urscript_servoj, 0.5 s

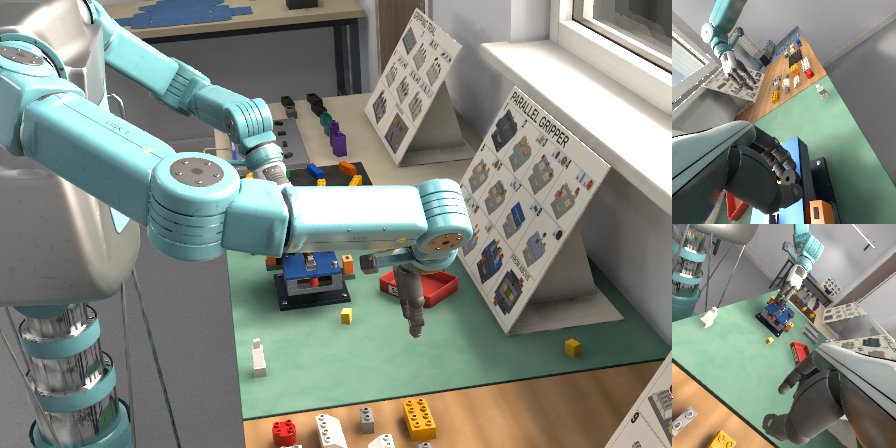R joints 71 48 -74 59 115 -75 -87, 523 -319 134, 0 0 -100, 2 100 0, 18, tips 15 24 124, 15 70 126, 6 43 74. L joints 46 36 -70 115 45 -55 5, 383 33 91, 3 -4 -100, -41 91 -4, 17, tips 15 -31 124, 24 -61 126, 6 -64 125. Torso joints 333. Base. Camera 305 -1354 773, 11 90 -42, 99 -15 -6
servoj([1.2438, 0.8322, -1.2874, 1.0316, 2.0022, -1.3082, -1.5237]) # right
rq_move(207) # right
set_thumb([0.015, 0.024, 0.124]) # right
set_index([0.015, 0.070, 0.126]) # right
set_middle([0.006, 0.043, 0.074]) # right
servoj([0.8049, 0.6265, -1.2253, 2.0018, 0.7907, -0.9584, 0.0956]) # left
rq_move(209) # left
set_thumb([0.015, -0.031, 0.124]) # left
set_index([0.024, -0.061, 0.126]) # left
set_middle([0.006, -0.064, 0.125]) # left
set_torso([0.333])
set_base([0.000, 0.000, 0.0000])

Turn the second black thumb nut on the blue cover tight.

servoj([1.2441, 0.8302, -1.2871, 1.0269, 2.0029, -1.3101, -1.5261]) # right
set_thumb([0.015, 0.023, 0.124]) # right
set_middle([0.006, 0.044, 0.074]) # right
servoj([1.0771, 0.4494, -1.3470, 1.5199, 1.6870, -1.2079, -1.2439]) # left
rq_move(249) # left
set_thumb([0.016, -0.049, 0.118]) # left
set_index([0.022, -0.052, 0.123]) # left
set_middle([0.006, -0.058, 0.123]) # left
set_base([0.000, 0.000, 0.0003])
